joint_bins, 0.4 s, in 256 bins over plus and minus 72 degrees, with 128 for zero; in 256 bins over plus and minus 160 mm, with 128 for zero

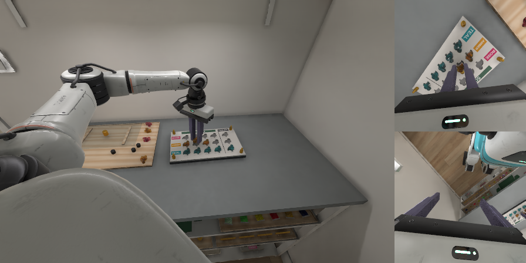R joints -8 136 51 107 -34 102 -130, 293 -231 383, 0 0 -100, 0 100 0, 128. L joints 94 63 -98 90 -88 85 -146, 484 391 54, 0 0 -100, -13 99 0, 23. Torso joints 325. Base. Head 43 39. Camera 133 58 486, 57 53 -63, 68 -73 0

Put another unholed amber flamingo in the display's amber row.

128 128 128 128 128 128 128 255 126 128 127 129 126 125 128 0 128 128 128 128 128 128
